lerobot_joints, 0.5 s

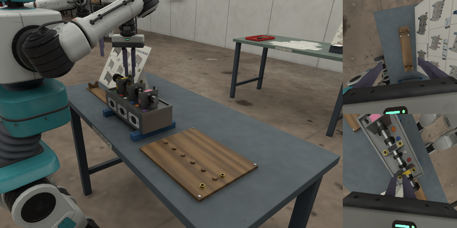R joints 113 2 -110 74 -62 79 22, 475 32 178, 0 0 -100, -69 72 0, 19. L joints 105 62 -90 102 -80 101 -57, 443 324 214, 0 0 -100, 99 -15 0, 128. Torso joints 359. Base. Camera -178 -865 504, 65 63 -43, 70 -71 1
{"right_j1.pos": 112.9, "right_j2.pos": 1.6, "right_j3.pos": -110.3, "right_j4.pos": 74.4, "right_j5.pos": -62.1, "right_j6.pos": 78.9, "right_j7.pos": 22.0, "right_grip.pos": 15, "left_j1.pos": 104.8, "left_j2.pos": 61.7, "left_j3.pos": -90.3, "left_j4.pos": 102.3, "left_j5.pos": -80.4, "left_j6.pos": 100.8, "left_j7.pos": -57.3, "left_grip.pos": 100, "t1.pos": 358.8, "forward.pos": 0.0, "left.pos": 0.0, "turn_left.pos": 0.0}

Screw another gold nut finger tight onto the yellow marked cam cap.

{"right_j1.pos": 108.0, "right_j2.pos": 3.1, "right_j3.pos": -103.0, "right_j4.pos": 74.6, "right_j5.pos": -69.4, "right_j6.pos": 83.9, "right_j7.pos": -39.3, "right_grip.pos": 15, "left_j1.pos": 104.8, "left_j2.pos": 61.7, "left_j3.pos": -90.3, "left_j4.pos": 102.3, "left_j5.pos": -80.4, "left_j6.pos": 100.8, "left_j7.pos": -57.3, "left_grip.pos": 100, "t1.pos": 358.7, "forward.pos": 0.0, "left.pos": 0.0, "turn_left.pos": 0.0}
